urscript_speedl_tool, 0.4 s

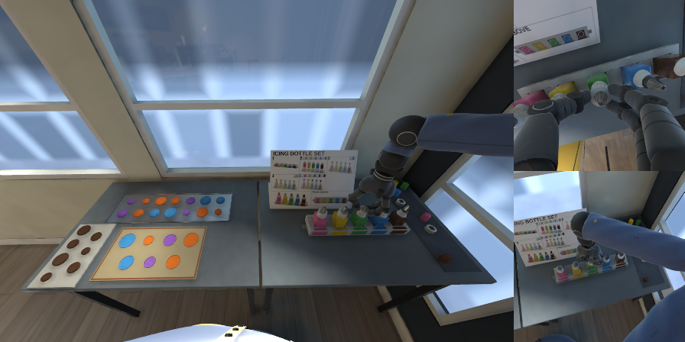R 447 595 434, 5 100 -1, 95 -5 -31, 24, tips 0 -24 175, 15 23 177, -15 22 177. Base. Camera 1527, 0 66 75, 100 1 0

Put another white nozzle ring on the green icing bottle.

speedl(in_tool([0.006, 0.000, 0.001, -0.01, -0.08, 1.84]), a=5)
rq_move(240)
set_thumb([0.000, 0.000, 0.000])
set_index([0.000, 0.000, 0.000])
set_middle([0.000, 0.000, 0.000])
set_base([0.000, 0.000, 0.000])
